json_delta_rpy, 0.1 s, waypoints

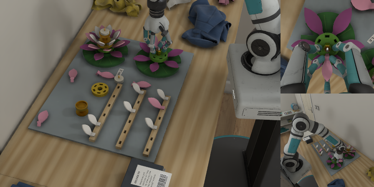R 435 -226 74, -5 11 -99, 80 -59 -11, 73, tips 0 -37 146, 35 -11 146, 8 10 146, -49 68 147, -13 -5 146. Base. Camera 488 1230 1246, 0 -71 -71, -100 -3 3

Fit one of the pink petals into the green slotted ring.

{"arm": {"position": {"x": -0.9, "y": 2.6, "z": -1.2}, "grip": 0.44, "thumb": {"thumb_x": 0.0, "thumb_y": 0.1, "thumb_z": 0.0}, "index": {"index_x": -0.1, "index_y": 0.1, "index_z": 0.1}, "middle": {"middle_x": -3.4, "middle_y": -2.7, "middle_z": -2.1}, "ring": {"ring_x": 0.5, "ring_y": -0.9, "ring_z": 0.1}, "little": {"little_x": 3.4, "little_y": 2.5, "little_z": -2.0}}, "base": {"forward": -0.5, "left": -0.6, "turn_left": 0.0}}
